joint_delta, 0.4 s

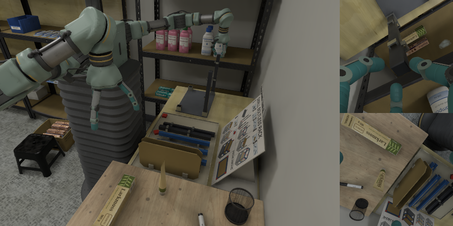R joints 140 82 -106 118 -134 156 63, 308 -438 418, 0 0 -100, 0 100 0, 142, tips 0 -82 147, 71 41 147, -71 41 147. L joints 97 48 -88 54 -144 123 138, 590 512 315, 2 18 -98, -100 6 0, 38, tips 0 28 146, 23 -13 147, -23 -13 146. Torso joints 496. Base. Camera 616 -913 781, -20 80 -57, 97 26 3

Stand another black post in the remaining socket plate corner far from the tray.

R500500500501500500501500t500500500 L552569475659550495270499t500499501i501499500m499500500 B500500500
